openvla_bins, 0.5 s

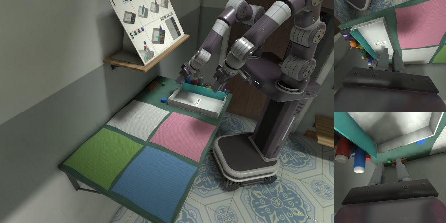R 77 -188 1163, -44 38 81, -64 49 -59, 34. L 224 -106 891, -21 52 83, -80 40 -45, 15. Base. Camera 704, -1 -77 -64

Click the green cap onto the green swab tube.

83 117 179 132 126 131 92 128 128 128 128 128 128 41 128 128 128
